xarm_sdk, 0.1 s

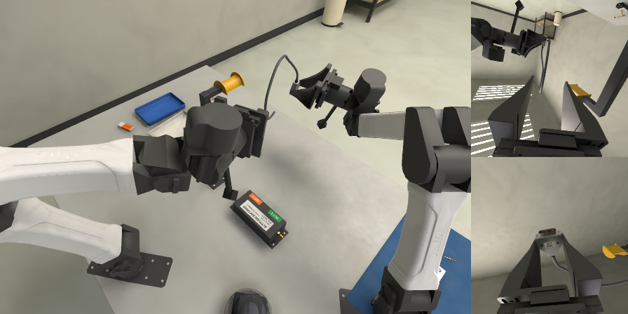R 579 -61 199, 36 93 10, -89 38 -27, 39. L 307 50 266, 95 -27 -16, 28 96 1, 52. Camera -84 13 641, 63 11 -77, 17 -99 0
right.set_servo_cartesian([578.8, -60.8, 199.3, -68.6, 73.3, -0.9])
right.set_gripper_position(443)
left.set_servo_cartesian([307.1, 50.3, 265.9, 176.5, 80.6, 160.6])
left.set_gripper_position(589)

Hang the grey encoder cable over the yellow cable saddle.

right.set_servo_cartesian([578.8, -60.8, 199.1, -68.7, 73.4, -1.0])
right.set_gripper_position(328)
left.set_servo_cartesian([310.0, 45.5, 266.6, 173.9, 81.4, 158.0])
